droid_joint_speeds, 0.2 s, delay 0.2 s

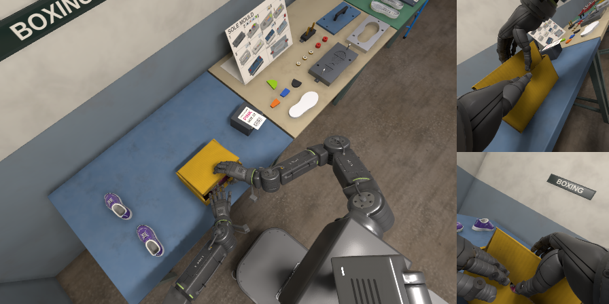R joints 39 48 -64 128 -2 -56 78, 504 -74 149, 44 32 -84, 86 13 50, 61, tips 12 2 105, 18 76 105, 3 76 105, -10 77 102, -23 77 91. L joints 69 39 -102 122 16 -48 79, 428 -6 73, 7 -26 -96, -82 54 -21, 24, tips 47 -87 63, 23 -119 83, 3 -128 86, -15 -121 83, -33 -103 72. Torso joints 733. Base. Camera 303 137 1084, 25 -30 -92, -76 -64 1

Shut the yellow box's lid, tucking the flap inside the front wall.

[0.00, 0.00, 0.00, 0.00, 0.00, 0.00, 0.00, 0.27, 0.000, 0.000, 0.000, 0.000, 0.000, 0.000, 0.000, 0.000, 0.000, 0.000, 0.000, 0.000, 0.000, 0.005, 0.000, 0.00, 0.00, 0.00, 0.00, 0.00, 0.00, 0.00, 0.71, 0.000, 0.000, 0.000, 0.000, 0.000, 0.000, 0.000, -0.011, -0.010, 0.002, -0.003, -0.005, 0.000, 0.000, 0.000, 0.000, 0.000, 0.000, 0.00]
